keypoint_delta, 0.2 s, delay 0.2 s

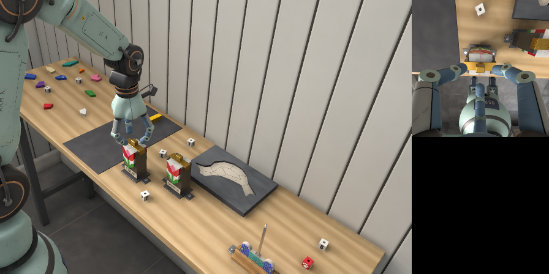R -157 674 856, 4 100 2, 34 1 -94, 44, tips 0 -35 146, 26 17 146, -21 11 144. Base. Camera 820, 5 61 79, 100 -8 0

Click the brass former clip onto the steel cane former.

R480434479489500526509501472t500490501i512505500m483510502 B500500500
